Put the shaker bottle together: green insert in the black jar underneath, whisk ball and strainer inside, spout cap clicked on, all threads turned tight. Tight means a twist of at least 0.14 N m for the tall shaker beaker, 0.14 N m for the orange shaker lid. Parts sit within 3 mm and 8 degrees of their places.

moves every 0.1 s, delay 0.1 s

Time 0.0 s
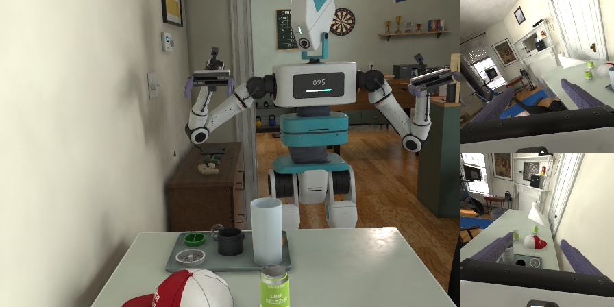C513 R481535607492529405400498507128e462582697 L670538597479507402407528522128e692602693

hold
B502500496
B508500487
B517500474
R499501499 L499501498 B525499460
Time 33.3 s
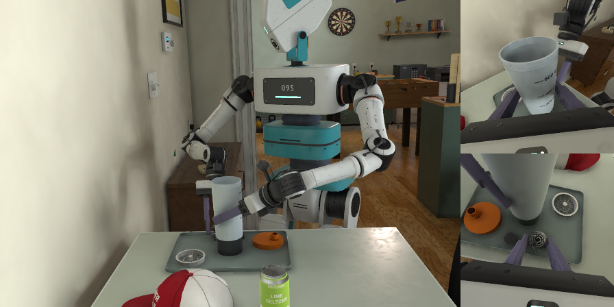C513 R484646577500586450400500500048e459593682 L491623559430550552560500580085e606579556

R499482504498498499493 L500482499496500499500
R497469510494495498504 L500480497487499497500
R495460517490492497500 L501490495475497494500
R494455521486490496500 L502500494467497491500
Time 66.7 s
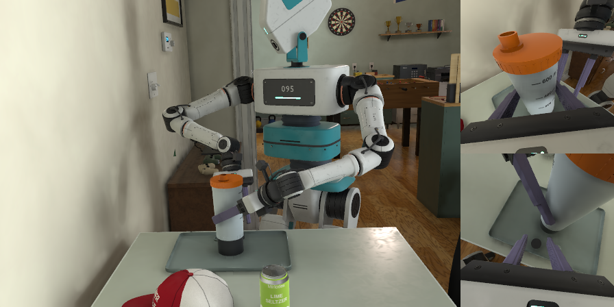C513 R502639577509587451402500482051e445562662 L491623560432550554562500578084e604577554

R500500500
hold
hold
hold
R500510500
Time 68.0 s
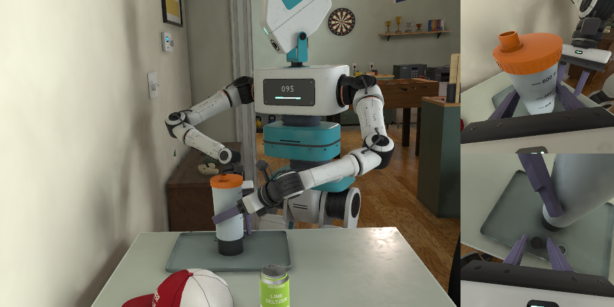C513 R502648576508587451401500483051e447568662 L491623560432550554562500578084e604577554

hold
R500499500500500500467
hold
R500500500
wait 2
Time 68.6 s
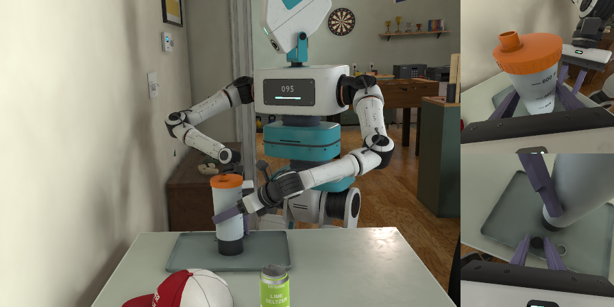C513 R502648576508587451401500483031e447568662 L491623560432550554562500578084e604577554

hold
R500492501e498493499
R500479501500500499500e495486500
R500465502500501498500e493481502
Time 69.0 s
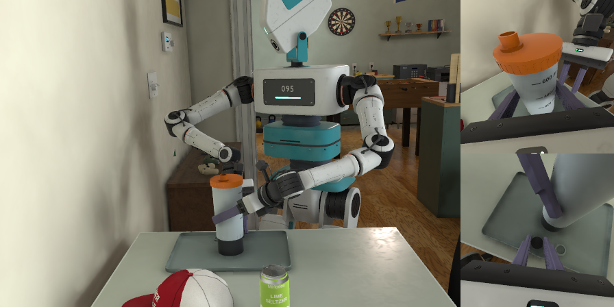C513 R502645577508587451401500483031e447567662 L491623560432550554562500578084e604577554

R502453504501502498500e491476503
R502446506501502497500e491473505
R502445507501502497500e492472505
R502446506501502497500e492473506
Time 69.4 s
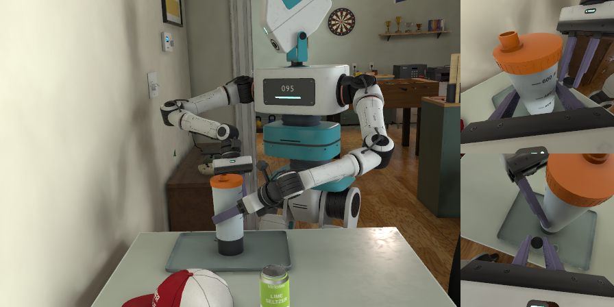C513 R503625579510586451401504486031e443557663 L491623560432550554562500578084e604577554

R503446506501502496500e493473507
R502445505500502496500e496471505
R501445502500502497500e497472503
R497448494501502496500
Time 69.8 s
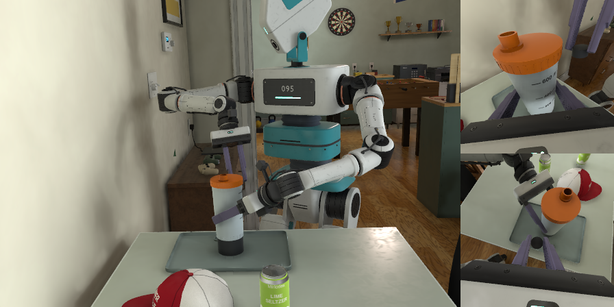C513 R504601581513586451401509489031e441544666 L491623560432550554562500578084e604577554

R492452482501502495500
R488463469501502495500
R484477458501502496500
R481488452500502497500
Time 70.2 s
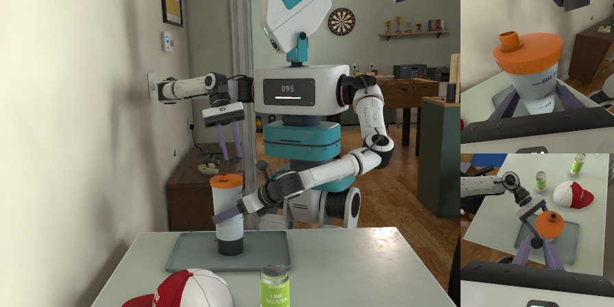C513 R500582571518586452402516492031e441536664 L491623560432550554562500578084e604577554

R480495450499502497500
R483500458499502498500
R488506472499502499500
R493508485
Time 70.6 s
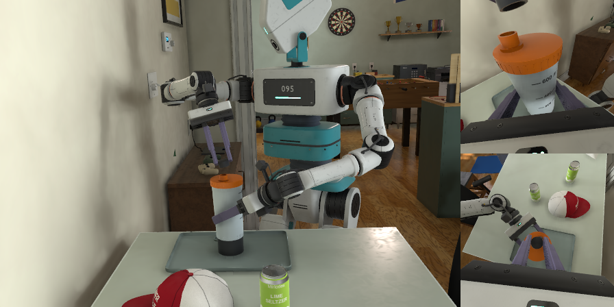C513 R492580552521585452402521494031e446536652 L491623560432550554562500578084e604577554

R497508494
R499505499
R500503500
hold
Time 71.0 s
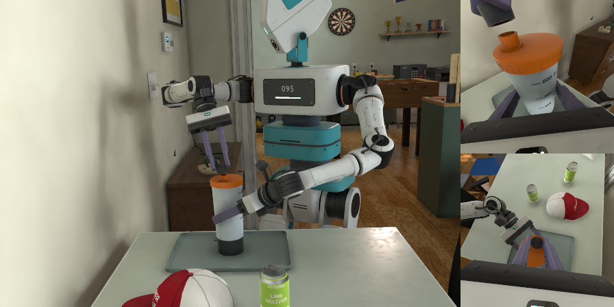C513 R491583550520585451402520495031e447538650 L491623560432550554562500578084e604577554

hold
hold
R500503500
R500506500501500500500
R500506500
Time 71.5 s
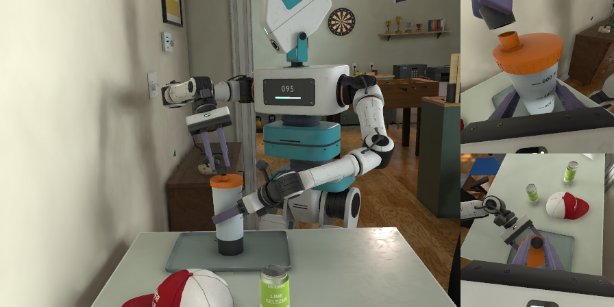C513 R491584550520585451402520495031e447538650 L491623560432550554562500578084e604577554

R500505500
R501503501
R502501501
R503501500500500503500
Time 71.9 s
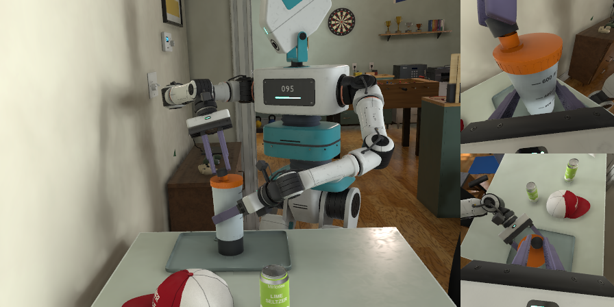C513 R491586550520585452402520495031e447539650 L491623560432550554562500578084e604577554

R503501500499500507500
R502501500499500511500
R501501500500500512500
R500503500500500510500e505489493
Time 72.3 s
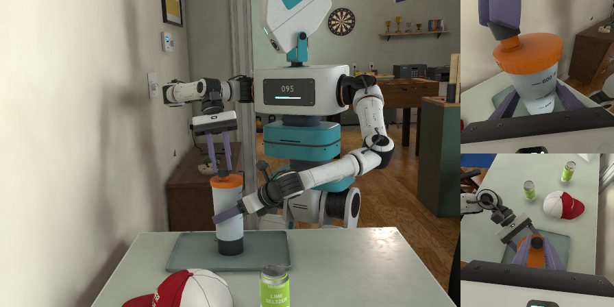C513 R492586550509587451400508495031e448537648 L491623560432550554562500578084e604577554

R500504500500500507500
R500504500
R500504500
hold
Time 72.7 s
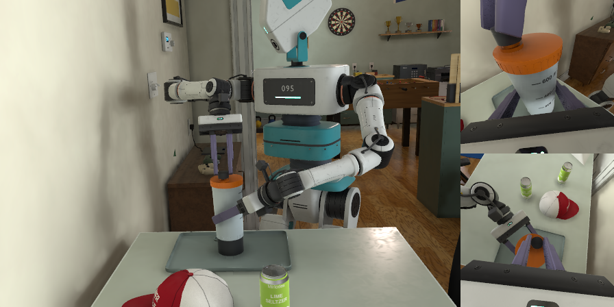C513 R492588550502587451400500495031e450534646 L491623560432550554562500578084e604577554

hold
hold
R500503500
R500505500
R500506501
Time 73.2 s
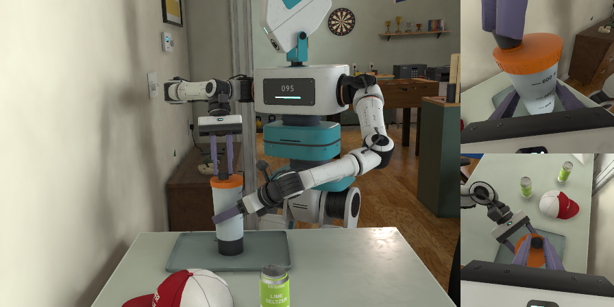C513 R492589550502587451400500495031e450535646 L491623560432550554562500578084e604577554

R499509501
R499511501
R499512501
hold
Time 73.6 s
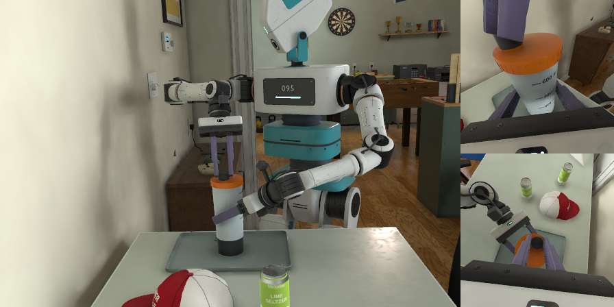C513 R493589550502586450400500495031e450535646 L491623560432549554562500579084e604577554

hold
R498507501
R498503501
R499499501
R499496501
R500495500
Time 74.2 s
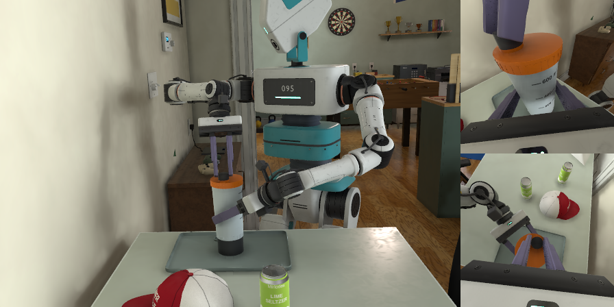C513 R492589550503587451400500495031e450535646 L491623560432550554562500578084e604577554

hold
hold
hold
R500500500
R500503500500500500519 L501502500500500500533
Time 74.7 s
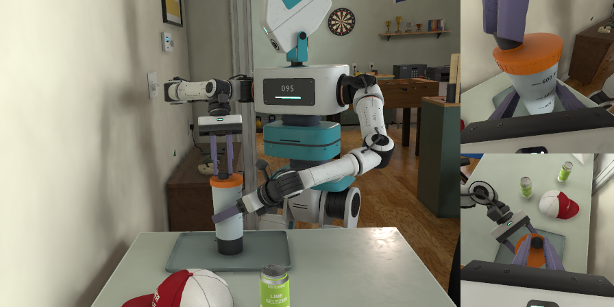C513 R492588550502587451400500495031e450535646 L491623560432550554562500578084e604577554

hold
R499501501 L500500501500500500500
hold
hold
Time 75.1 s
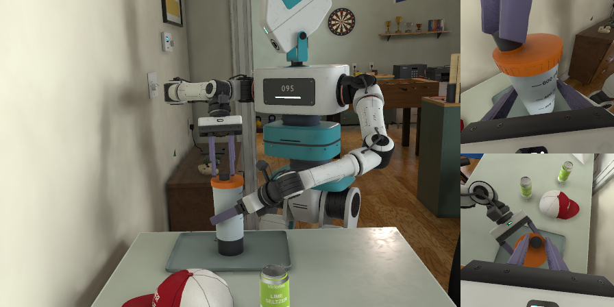C513 R492589550502587451400500495049e450535646 L491623560432550554562500578114e604577554

hold
R500499501500500500504 L502499498
R500489506 L509493493
R500479513500500500518 L518487486499500499494
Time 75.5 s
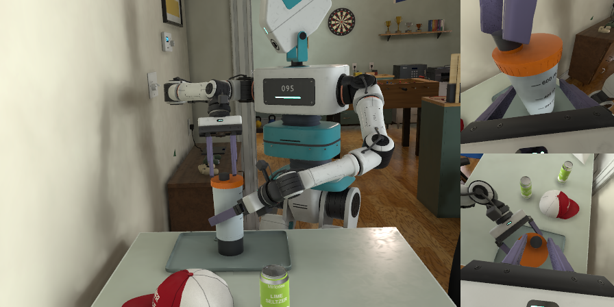C513 R492588550502587451400500495054e450534647 L492623559432550554562500578117e606576554

R500480531 L530487476496500495500
R499487547500501500518 L538491470493500491486
R497491553 L541495468491500488500
R498492552501500500508 L539498469490501487483
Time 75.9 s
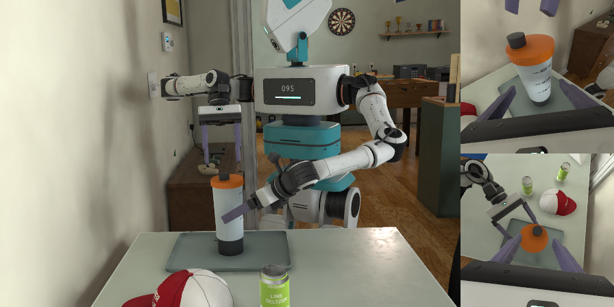C513 R492581563502587451400500496089e445532655 L503618550436558550562500579117e613571550

R499493542501500499500 L531500475492501489500
R499496530e493496525 L521500483495500493500
R499498518 L512501490497500496500
R500499510 L507501495498500497500
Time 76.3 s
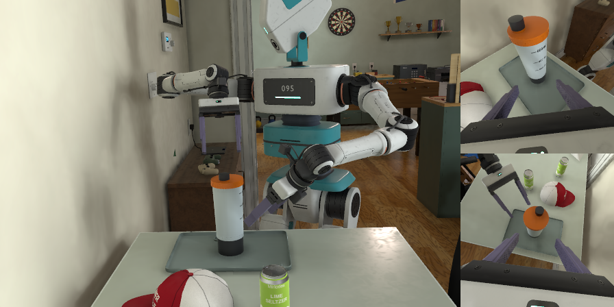C513 R491578581502587450400500496097e440531670 L517618539446572543562500579100e619563548

L503500497
R500500501500500500503
hold
hold
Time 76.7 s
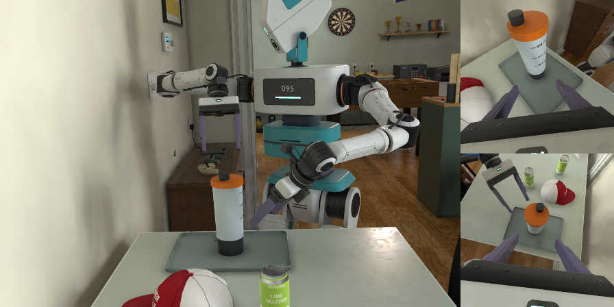C513 R491578584502587451400500496097e439530672 L519618538448574542562500579100e619562547

hold
hold
hold
hold
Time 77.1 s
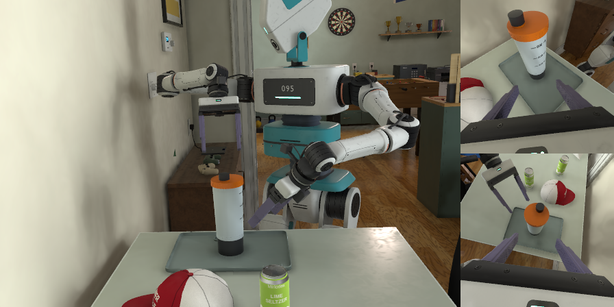C513 R491578584502587451400500496100e439530672 L519618538448574542562500579100e619562547

hold
hold
hold
hold
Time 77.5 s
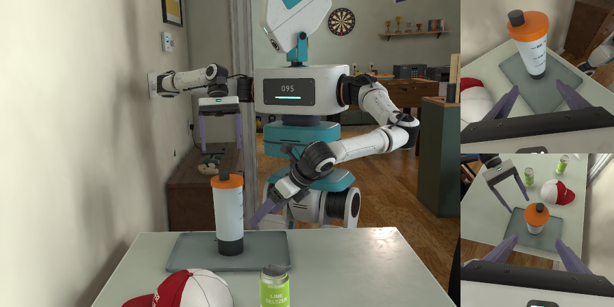C513 R491578584502587451400500496100e439530672 L519618538448574542562500579100e619562547

done
